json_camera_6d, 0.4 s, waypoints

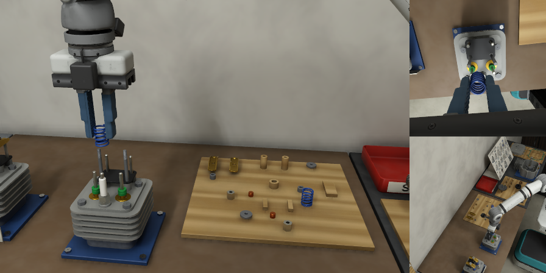R -163 -11 643, 1 92 40, 99 5 -12, 21. Base. Camera 450, 0 -92 -40
{"arm": {"position": [-0.163, -0.011, 0.643], "rotation": [0.127, -0.399, 0.908, 0.992, 0.047, -0.119], "gripper": 0.021}, "base": [0.000, 0.000, 0.000]}

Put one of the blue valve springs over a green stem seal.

{"arm": {"position": [-0.178, 0.025, 0.646], "rotation": [0.127, -0.397, 0.909, 0.992, 0.051, -0.117], "gripper": 0.010}, "base": [0.000, 0.000, 0.000]}
